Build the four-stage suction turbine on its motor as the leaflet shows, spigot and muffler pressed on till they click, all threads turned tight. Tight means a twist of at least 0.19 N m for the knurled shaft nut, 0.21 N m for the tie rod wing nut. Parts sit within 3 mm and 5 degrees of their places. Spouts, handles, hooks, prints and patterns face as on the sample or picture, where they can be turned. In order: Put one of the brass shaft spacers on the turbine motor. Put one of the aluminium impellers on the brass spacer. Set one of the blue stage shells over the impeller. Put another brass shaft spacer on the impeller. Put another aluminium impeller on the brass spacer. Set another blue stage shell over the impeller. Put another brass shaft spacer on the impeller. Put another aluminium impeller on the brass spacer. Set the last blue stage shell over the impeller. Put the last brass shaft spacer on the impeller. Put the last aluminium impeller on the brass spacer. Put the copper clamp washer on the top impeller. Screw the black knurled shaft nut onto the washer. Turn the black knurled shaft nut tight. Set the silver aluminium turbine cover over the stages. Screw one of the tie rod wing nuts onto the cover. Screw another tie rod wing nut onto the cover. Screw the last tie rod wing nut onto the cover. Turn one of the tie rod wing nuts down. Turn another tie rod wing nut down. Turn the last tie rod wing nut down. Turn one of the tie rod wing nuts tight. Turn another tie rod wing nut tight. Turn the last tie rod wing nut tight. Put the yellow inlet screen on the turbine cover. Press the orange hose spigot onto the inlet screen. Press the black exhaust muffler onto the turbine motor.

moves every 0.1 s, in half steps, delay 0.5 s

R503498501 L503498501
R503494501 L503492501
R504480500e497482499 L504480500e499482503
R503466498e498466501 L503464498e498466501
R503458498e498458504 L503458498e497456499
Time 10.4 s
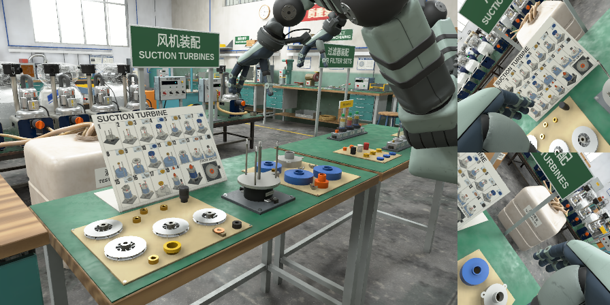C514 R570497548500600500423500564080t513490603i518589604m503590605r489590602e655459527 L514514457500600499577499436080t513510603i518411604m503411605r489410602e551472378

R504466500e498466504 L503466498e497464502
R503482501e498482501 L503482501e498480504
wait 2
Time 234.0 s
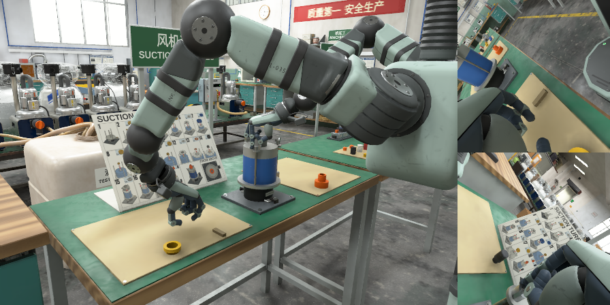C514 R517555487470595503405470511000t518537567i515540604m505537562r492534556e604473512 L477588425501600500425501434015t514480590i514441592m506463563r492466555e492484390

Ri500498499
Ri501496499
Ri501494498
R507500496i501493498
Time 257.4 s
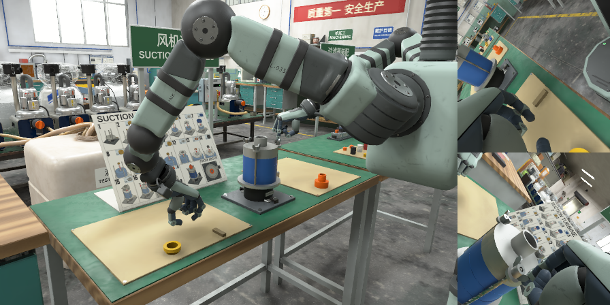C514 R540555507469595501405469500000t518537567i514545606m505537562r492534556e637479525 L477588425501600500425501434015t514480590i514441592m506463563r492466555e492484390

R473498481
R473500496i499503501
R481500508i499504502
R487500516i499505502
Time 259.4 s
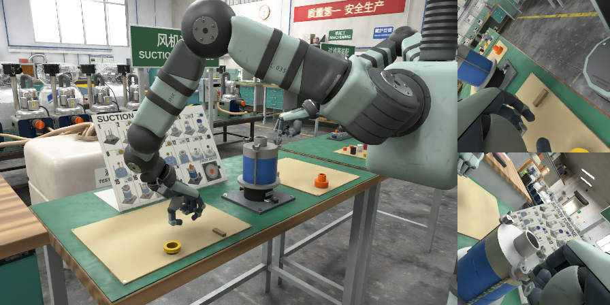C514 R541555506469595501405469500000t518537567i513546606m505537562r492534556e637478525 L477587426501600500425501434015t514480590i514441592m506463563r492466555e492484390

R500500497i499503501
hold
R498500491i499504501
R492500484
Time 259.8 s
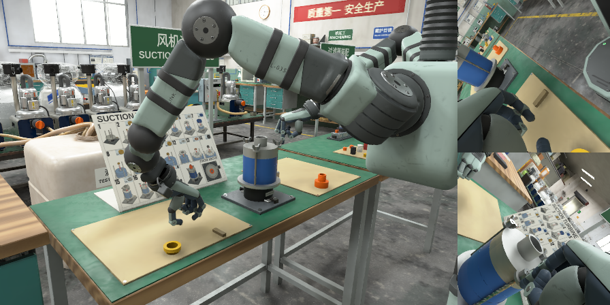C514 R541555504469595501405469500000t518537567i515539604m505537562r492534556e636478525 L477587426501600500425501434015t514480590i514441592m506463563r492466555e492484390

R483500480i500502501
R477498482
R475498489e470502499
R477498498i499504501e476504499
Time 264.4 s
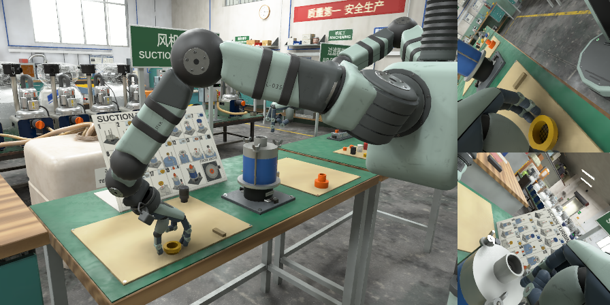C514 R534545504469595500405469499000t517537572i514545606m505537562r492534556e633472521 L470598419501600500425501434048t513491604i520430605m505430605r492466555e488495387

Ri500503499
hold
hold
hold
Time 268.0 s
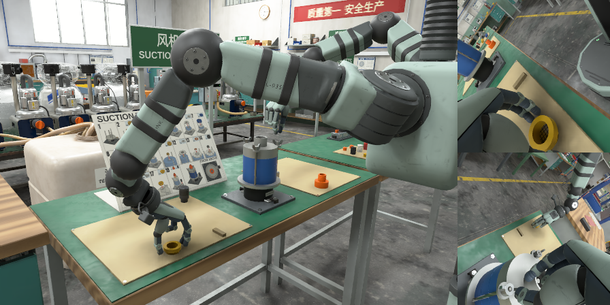C514 R537546503499600500437499422003t513528604i513551604m505537562r492534555e617470516 L470598419501600500425501434048t513491604i520430605m505430605r492466555e488495387

R503506500
R503516500
R503528500
R503534500e489522512
R503530500
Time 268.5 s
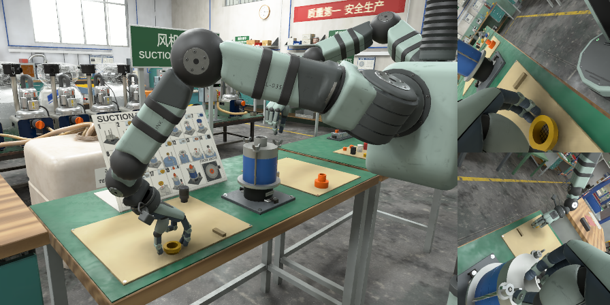C514 R537546503499600500437499422008t513524604i513554606m505537563r492534556e618469516 L470598419501600500425501434048t513491604i520430605m505430605r492466555e488495387

R503520500
R504508499
hold
hold
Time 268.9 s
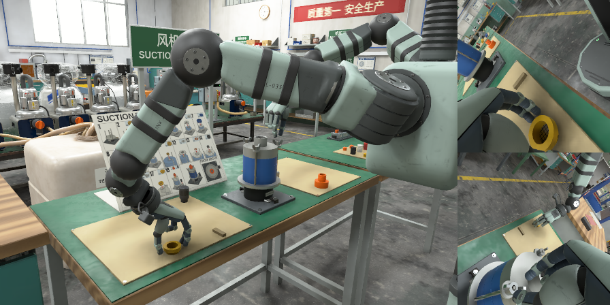C514 R537550503499600500437499422008t513524604i513554606m505537563r492534556e617471517 L470598419501600500425501434048t513491604i520430605m505430605r492466555e488495387

R503500500
R503500500500502500500t500502500i500497500
R503500500500510500500t500503499i500497499
R503498500500520500500t501512497i502488496m500500498r500500499
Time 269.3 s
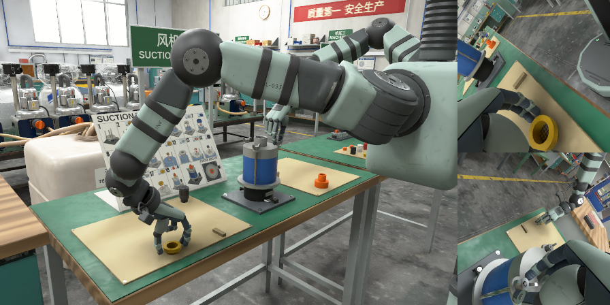C514 R537554503499600500437499422008t513524604i513554606m505537563r492534556e616473518 L470598419501600500425501434048t513491604i520430605m505430605r492466555e488495387

R504498499500536500500t500502500i500498500m500500499r499500500
R504498499500552500500t500507498i501491498r500500499
R504498499500560500500t503517494i503482493m500500498r500500498
R504498499501560502500t504526489i505474487m500500497
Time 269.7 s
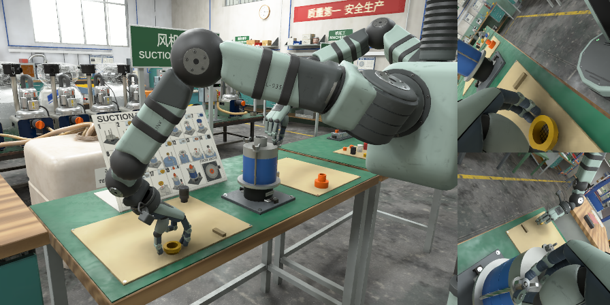C514 R537554503499600500436499423007t513525604i513553606m505537563r492534556e616473518 L470598419501600500425501434048t513491604i520430605m505430605r492466555e488495387

R504498499501560502500t504523490i504477488r500500498
R504498499498562501500i503478489m500500497r500500498e503490495
R504498502498562501500t506515495i502485494r500500498
R503498503500562500500t508507498i500492497m500500497r500500498
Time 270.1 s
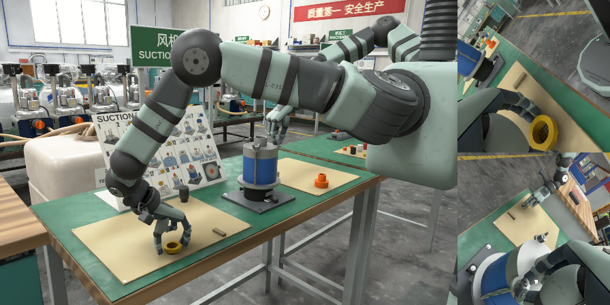C514 R537554503499600500417499445003t512528604i513551605m505537562r491534555e619472518 L470598419501600500425501434048t513491604i520430605m505430605r492466555e488495387

R503498503502562499500t510507499i499492498r500500498
R504498502500562500500t511507498m500500497r500500498
R505498503501562502500t511509498r500500498
R505498503501562502500t511508498i500493497m500500498r500501498
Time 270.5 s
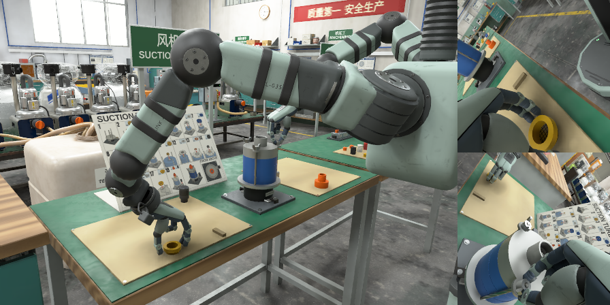C514 R537554502499600500401499486001t507529603i515549605m505537558r492534552e622469517 L469598418501600500425501434048t513491604i520430605m505430605r492466555e488495387

R505498503502562499500t510507499i499495498m500501498
R505498503502560499500t509505499i499496498m500501499e442488449
R505498503502548499500t510504500i499497499m500500501r500501500
R508498504500534500500
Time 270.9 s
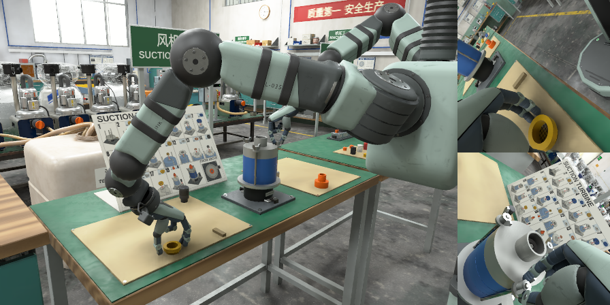C514 R537554502498600500404499528002t507528603i514549605m505537555r492534550e618464512 L469598418501600500425501434048t513491604i520430605m505430605r492466555e488495387

R509498505500526500500t507505499i500495498
R509498505502524499500t508506499i500494498
R508498504502524499500m500501499r500500499
R508498504502522499500
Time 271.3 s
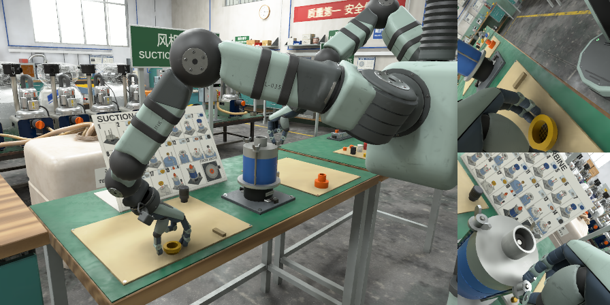C514 R536555502498600500423499564002t506529603i515549605m505538553r492535548e607460502 L469598418501600500425501434048t513491604i520430605m505430605r492466555e488495387

R510498502502522499500
R510498502500524497500t511504500
R510498502500524497500t512503501i498496499m500499501r500500501
R510498502500524497500t513502501i498497499m500499502r500500502
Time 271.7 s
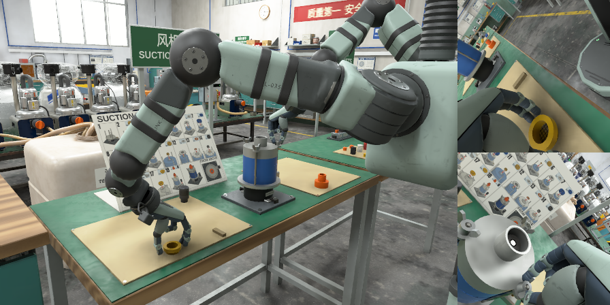C514 R536555502498600500435499576000t504530603i516548605m505537554r492535548e603460497 L469598419501600500425501434048t513491604i520430605m505430605r492466555e488495387

R510498502502524499500t513501501i498498499m500499503
R506498501500496500500m500500503r500499503
R506498501500486500500m500500503
R506498501
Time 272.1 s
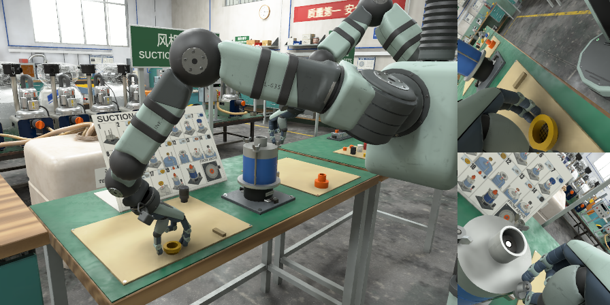C514 R536555502498600500447499585000t502530602i516548605m505538553r492535548e599460494 L469598419501600500425501434048t513491604i520430605m505430605r492466555e488495387

hold
hold
Rt507501501i499499500
Rt502500500i500499500
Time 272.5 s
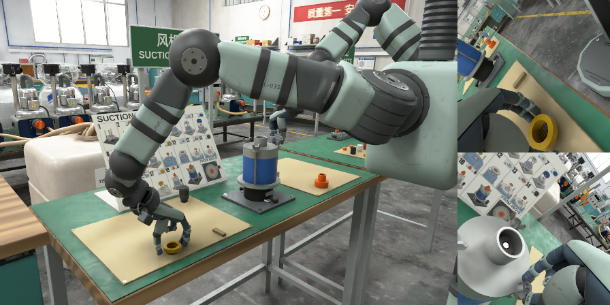C514 R536555502497600500450499586001t502529603i515549605m505537557r492535550e597460492 L469598418501600500425501434048t513491604i520430605m505430605r492466555e488495387

Rt500499500i500501500
R506496501
R504488499t501498500i500502500
R504478499
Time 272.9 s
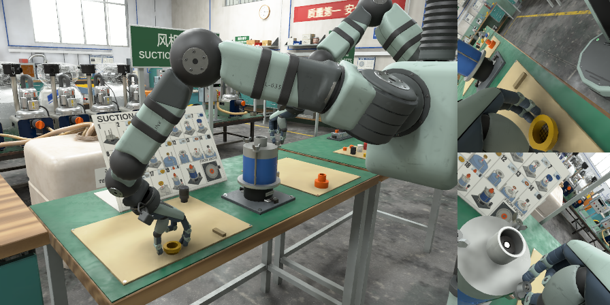C514 R536555502497600500449499586001t503529603i515548605m505537558r492534551e598460493 L469598419501600500425501434048t513491604i520430605m505430605r492466555e488495387

R503468500500496500500t502497501i500503500
R501466502500486500500i499503500
R493470504500468500500t502498501i499503500r500500501
R487476506499450498500t505499501i498502500m500500502r500500502
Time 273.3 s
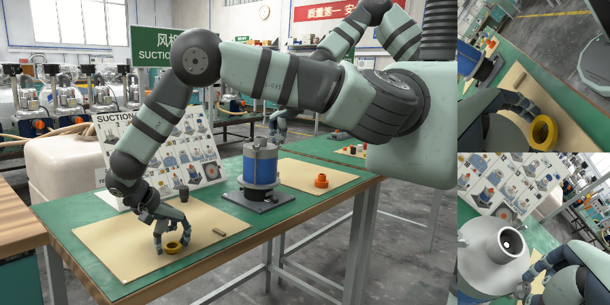C514 R536554502497600500449499586002t501528602i515549605m505537558r492534551e598460493 L469598419501600500425501434048t513491604i520430605m505430605r492466555e488495387

R481484508499436498500t507499501m500500503r500499503
R479488509500428500500t507499501m500500503
R481492508500424500500t505500500i499501500r500500502
R482494507500422500500t503500500m500500502
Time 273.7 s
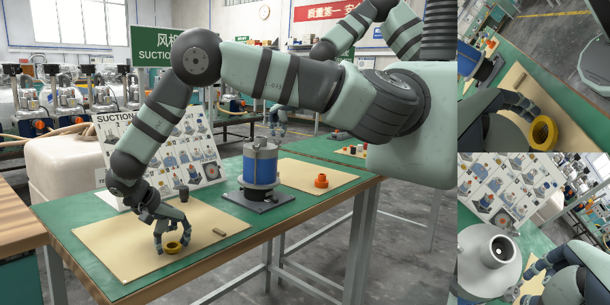C514 R536548502497600500443499582006t503525603i515552605m505537558r492534551e602457492 L470598419501600500425501434048t513491604i520430605m505430605r492466555e488495387

R484496506500422500500t502500500r500500501
R484498506500422500500
R484500506500422500500
R484500506500422500500
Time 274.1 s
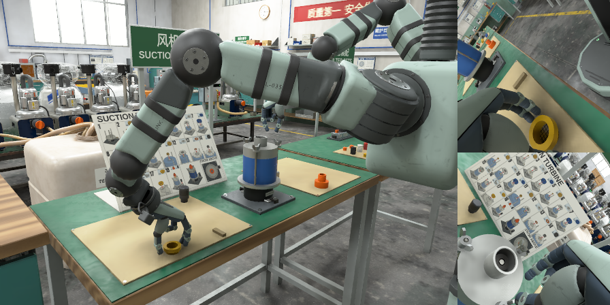C514 R531545504498600499413499549008t510524604i513554605m505537561r492534554e611458502 L470598419501600500425501434048t513491604i520430605m505430605r492466555e488495387

R484500506500422500500
R482500507501422502500
R482502507501424502500
R484502506500424500500
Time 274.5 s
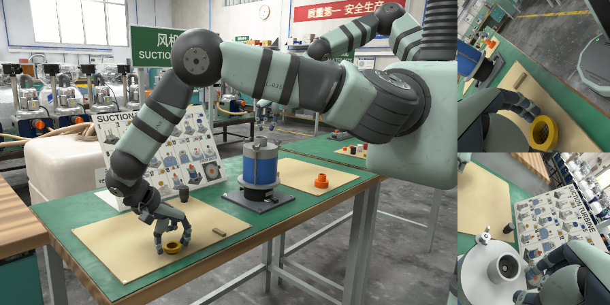C514 R527544505499600499400499495009t512524604i513555605m505537562r492534555e617464511 L470598419501600500425501434048t513491604i520430605m505430605r492466555e488495387

R481502505500424500500
R481504508500428500500
R478504508500436500500
R479504509500446500500
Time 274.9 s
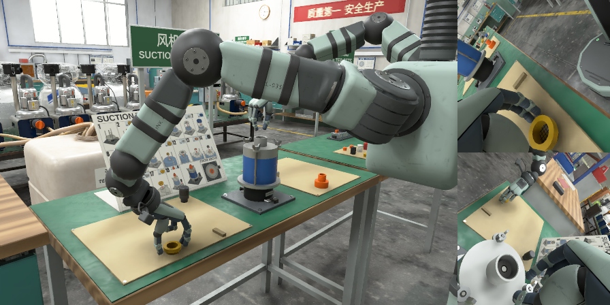C514 R523545507500600499418499443009t512524604i513555605m505537562r492534555e611470514 L470598419501600500425501434048t513491604i520430605m505430605r492466555e488495387

R481502508501464502500
R487502506501480502500
R494500502500492500500
hold
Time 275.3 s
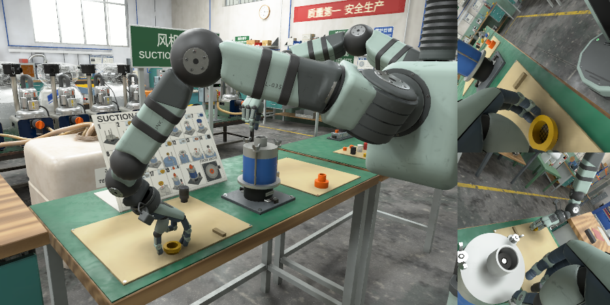C514 R518546508500600500458500409009t512524604i513555605m505537562r492534555e597479512 L469598419501600500425501434048t513491604i520430605m505430605r492466555e488495387

hold
hold
hold
R504506499501502502500
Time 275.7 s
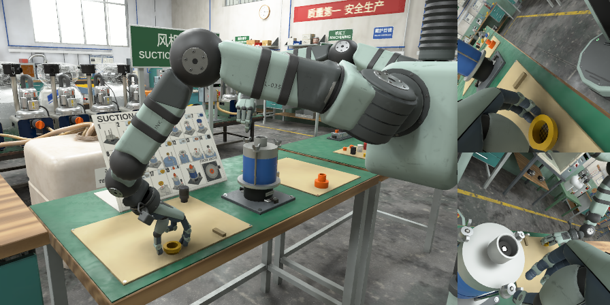C514 R514547510499600500480500402009t512524604i513555605m505537562r492534555e586490508 L469598419501600500425501434048t513491604i520430605m505430605r492466555e488495387

R505516496
R506526498500504503500
R504530499
R503528500
R503522497
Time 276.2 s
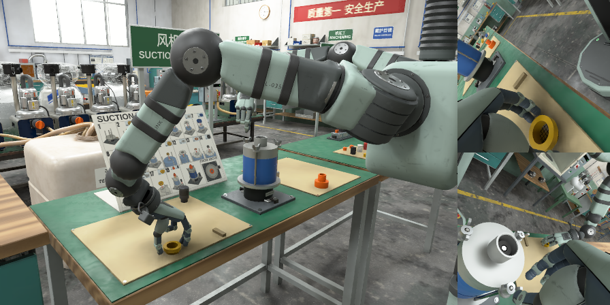C514 R514547510499600500480500402009t512524604i513555605m505537562r492534555e585491507 L470598419501600500425501434048t513491604i520430605m505430605r492466555e488495387

R504512499
hold
hold
hold
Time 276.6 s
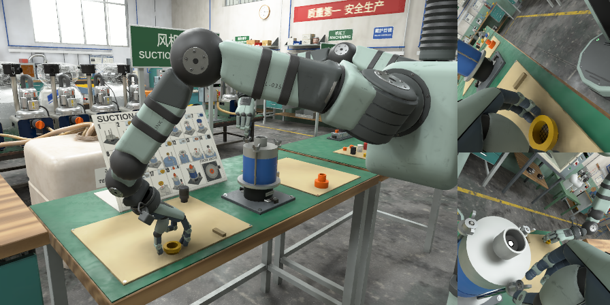C514 R514552510498600500478499402009t512524604i513555605m505537562r492534555e586492508 L470598419501600500425501434048t513491604i520430605m505430605r492466555e488495387

R504498499500510500500t500503500i500497500
R503498497500520500500i500498500
R504498499500538500500t501511497i501489497m500500498r500500499
R504498499500550500500t500502500i500498500m499500500r500500501
R506498498500558500500t501505499i501495499r500501500
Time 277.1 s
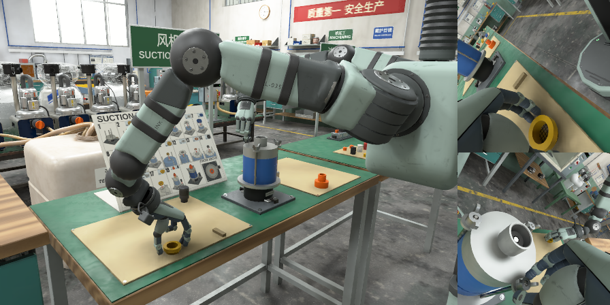C514 R514555510498600500478500402009t512524604i513555605m505537562r492534555e585493508 L470598418501600500425501434048t513491604i520430605m505430605r492466555e488495387

R506496498498558501500t502514495i502486495m500500498r500500498e544472521
R504498499500560503500t504525489i504476489
R503498500500558500500t504519492i503482492
R503496500500558500500t505515495i502486495m500500497r500500498
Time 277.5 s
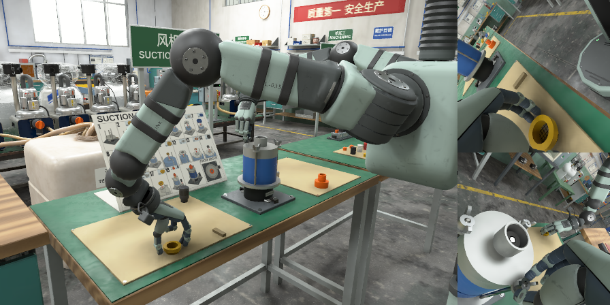C514 R513555510499600500464500407004t512527604i513552605m505537562r492534555e588490510 L469598419501600500425501434048t513491604i520430605m505430605r492466555e488495387

R503496500500560500500t507509498i501491497r500500498
R504496502501560502500t508512496i502489496m500500497r500500498
R504496502501560502500t508514495i502488495m500500497r500500498
R504498502498560501500t509516495i502485495r500500498
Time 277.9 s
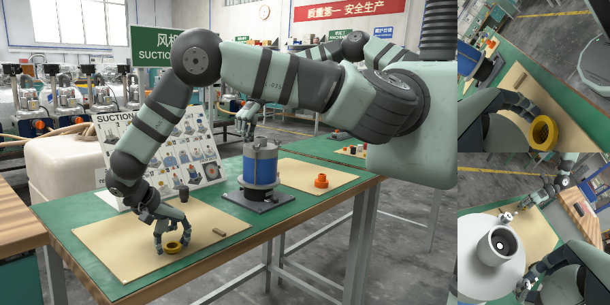C514 R514555510498600500429499429002t510529604i513550605m505537560r492534554e598483514 L470598419501600500425501434048t513491604i520430605m505430605r492466555e488495387

R504498502498560501500t509517494i502484494m500500498r500500498e498490491
R504496502500560500500t510521492i502480491m500500498r500501498
R504498499502556499500t511520492m500500498r500501498
R504498499501544502500t511516494i500483493m500501498
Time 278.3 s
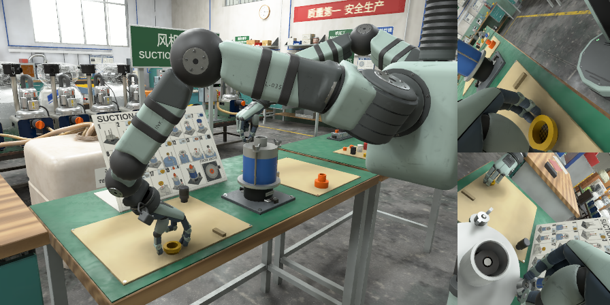C514 R514555509499600500407499464002t508528604i514550605m505537557r492534551e603478515 L469598418501600500425501434048t513491604i520430605m505430605r492466555e488495387

R504496499501530502500t511513496i498486494r500501499
R504496502500522500500t511510497i498487495r500501499
R505496503500520500500t511508498i500490496
R505496503500522500500t510506499i500493498r500501499
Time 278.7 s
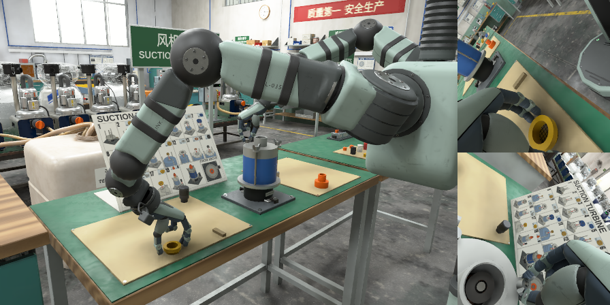C514 R514555510498600500400498506001t508530603i516550605m505537555r492534549e603475513 L470598418501600500425501434048t513491604i520430605m505430605r492466555e488495387

R505496503500522500500t509504499i499495498
R505496503502522499500t508502500i499496499m500500502r500500501
R505498503500522500500t508501500i499497499m500499503r500499502
R507498505500522500500m500499503r500499503
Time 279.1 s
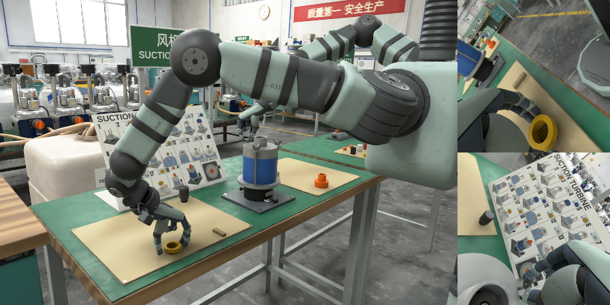C514 R514555509498600500405498530000t507531603i515550605m505538553r492535548e601473509 L469598418501600500425501434048t513491604i520430605m505430605r492466555e488495387

R508498504500522500500t508501500i498498499m500499503r500499503e484504490
R508498504502522499500t508500501r500499503e483504488
R508498504502524499500t509501501i498497499m500500502
R508498504500538500500t511504500i499494498
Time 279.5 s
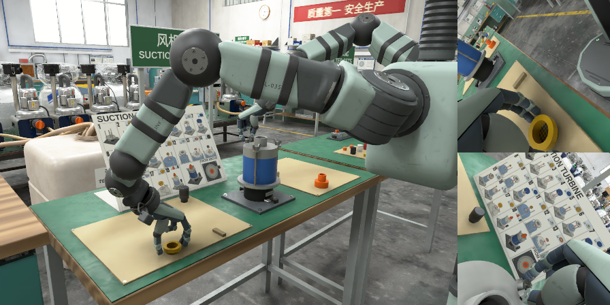C514 R513555509498600500410499543000t507531603i515550605m505538553r492536547e598472507 L469598418501600500425501434048t513491604i520430605m505430605r492466555e488495387

R508498504500550500500t508505499m500500499r500501499
R506498501500500500500t508503500i499495499r500501498
hold
hold
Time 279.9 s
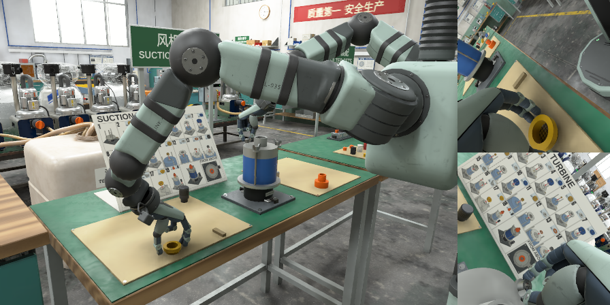C514 R513555509498600500417499555000t505531603i515550605m505537557r492535550e596472505 L469598418501600500425501434048t513491604i520430605m505430605r492466555e488495387

hold
hold
R506498501500504500500i500496498
R507498502500514500500t507501500i500497498r500500501
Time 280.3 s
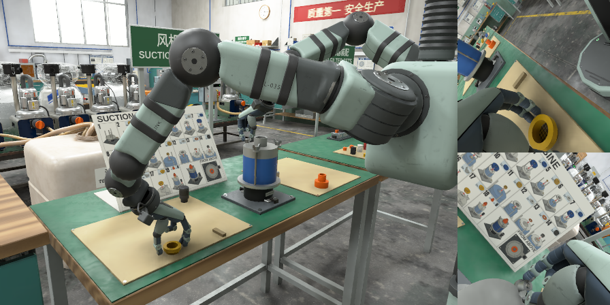C514 R513555509498600500427499568000t503530603i514550605m505537557r492535550e592472501 L469598418501600500425501434048t513491604i520430605m505430605r492466555e488495387

R507498502500526500500t506500501i499498499m500500501r500499501
R507498502500532500500m500500502r500499502
R508498504500536500500t507501500i499497499
R509498505499536498500
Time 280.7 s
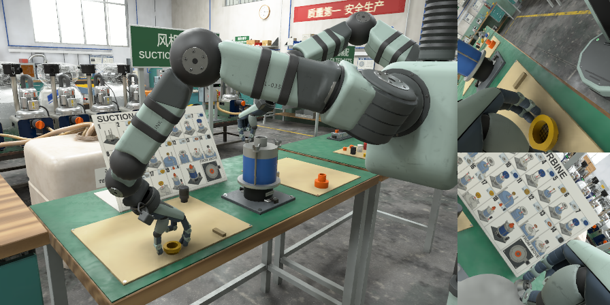C514 R513555509498600500423498564000t506531603i514550606m505537556r492535549e594472503 L469598418501600500425501434048t513491604i520430605m505430605r492466555e488495387

R512498505499534498500i499498499
R512498505500524500500t511499502
Ri498499499m500500501r500500501
Rt511500502i498498499
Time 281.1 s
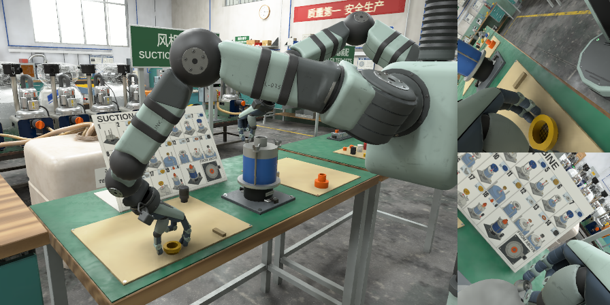C514 R513555509497600500433498574000t504531603i515550605m505537557r492535551e591472500 L469598418501600500425501434048t513491604i520430605m505430605r492466555e488495387

Rt511500501
R506498501500500500500t512499501i498499499
hold
Rt512499502
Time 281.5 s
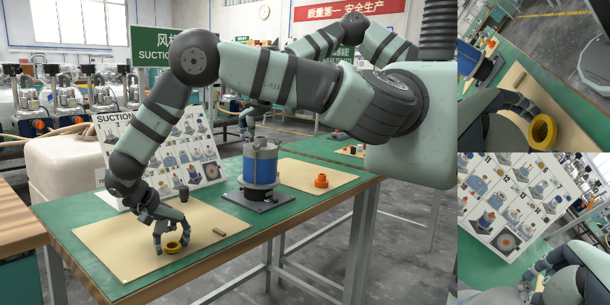C514 R513555509497600499449499586000t502532602i515550605m505537558r492534551e586473495 L469598418501600500425501434048t513491604i520430605m505430605r492466555e488495387

hold
R504498499500500500500
hold
hold
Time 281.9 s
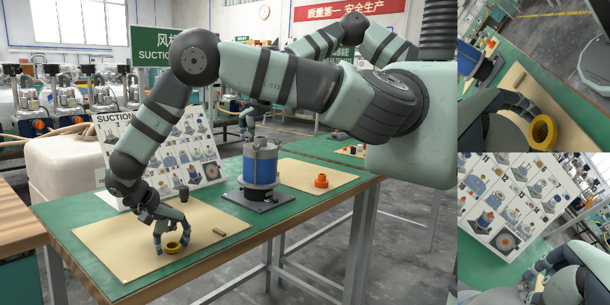C514 R513555509497600500449499586000t501531602i515550605m505537559r492534552e586473495 L469598418501600500425501434048t513491604i520430605m505430605r492466555e488494387

hold
R504498499500500500500
hold
hold
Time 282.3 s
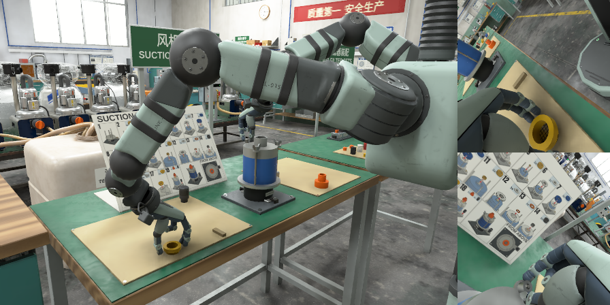C514 R513555509496600499448499585000t501531602i515550605m505537559r492534552e587473495 L469598419501600500425501434048t513491604i520430605m505430605r492466555e488495387

hold
hold
R507498502502506499500i499499500m500500501
R511498504502510496500t512497502i499501500m500500502r500500501
Rt512494502i498503500m500500503r500499503
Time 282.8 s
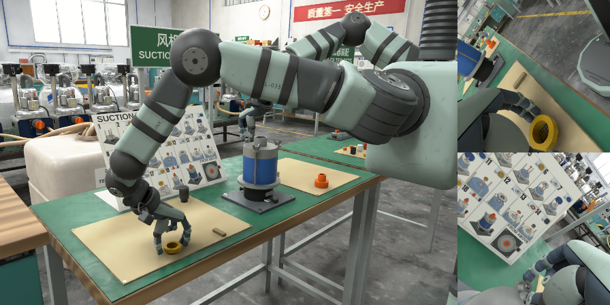C514 R513555509496600499447499585000t501531602i515550605m505537559r492534552e587473496 L469598419501600500425501434048t513491604i520430605m505430605r492466555e488495387

Ri498504500
R511490504t513493502i497505500
R510478502t516492503i497506500m500500501r500500501
R508466501500498500500t517490503i496506500
R509458498503490500500t519491502
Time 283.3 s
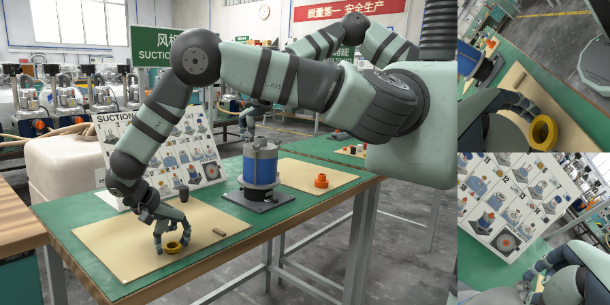C514 R513555509497600499449499586000t501531602i515550605m505537560r492534553e586473495 L469598418501600500425501434048t513491604i520430605m505430605r492466555e488495387

R512456493503472500500t520492502i495503500
R512472483500454500500t504499500i499499500
R506484482500438500500t494503500i500498500
R503490482500430500500t492504500
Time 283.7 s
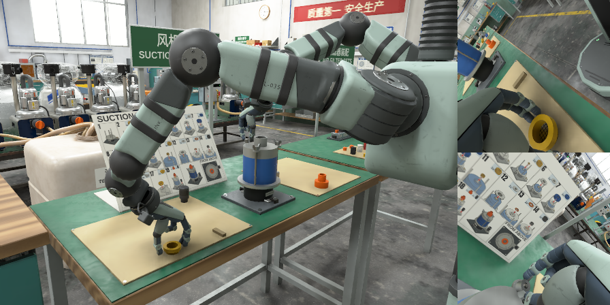C514 R513554509498600499449500586003t503529602i515553605m505537562r492533555e586472495 L469598419501600500425501434048t513491604i520430605m505430605r492466555e488495387

R506492479499426498500t494503500
R508492478499424498500i500499500
R508494478500424500500
R507498481500424500500e525524539
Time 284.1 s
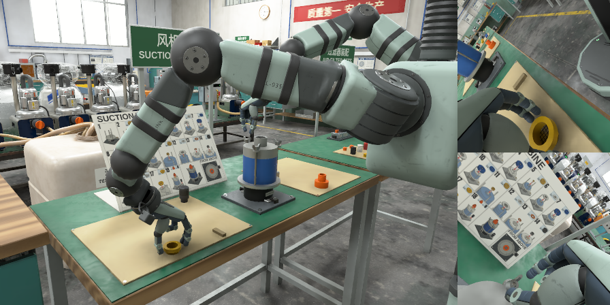C514 R515547507498600500433499575014t521520605i512557606m505536563r492534556e593467497 L470597418501600500425501434048t513491604i520430605m505430605r492466555e488495387

R506498482500424500500
R506500482500424500500
R506500482500424500500
R507500481500424500500
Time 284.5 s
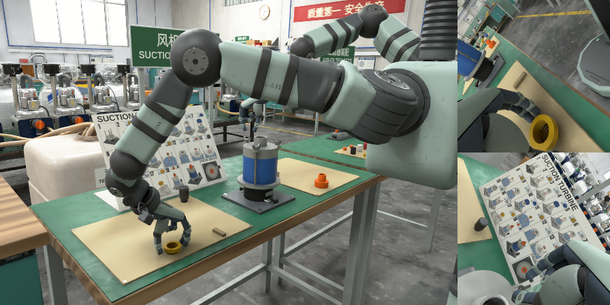C514 R515545503499600499405499532009t513524605i512555605m505536562r492534556e603467506 L469598419501600500425501434048t513491604i520430605m505430605r492466555e488495387

R507500481500424500500
R507500481500424500500
R507500481500424500500
R509502480498424501500
